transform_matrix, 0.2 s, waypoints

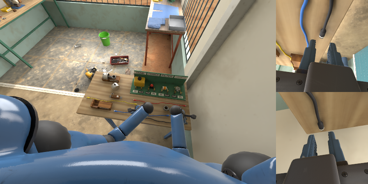R 384 -328 57, 2 -57 -82, 100 3 0, 26. L 369 96 58, -1 50 -87, -100 -2 0, 26. Base. Camera 98 10 888, 51 7 -85, 14 -99 0
right matrix: -0.021 1.000 0.019 0.384 0.819 0.028 -0.573 -0.328 -0.573 0.003 -0.820 0.057; gripper: 0.026
left matrix: 0.022 -1.000 -0.007 0.369 -0.866 -0.022 0.500 0.096 -0.500 -0.004 -0.866 0.058; gripper: 0.026
base: 0.000 0.000 0.000

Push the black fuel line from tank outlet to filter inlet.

right matrix: -0.032 0.999 0.017 0.385 0.819 0.036 -0.573 -0.345 -0.574 -0.004 -0.819 0.028
left matrix: 0.031 -0.999 -0.013 0.370 -0.865 -0.033 0.500 0.109 -0.500 -0.005 -0.866 0.027
base: 0.001 0.000 0.000
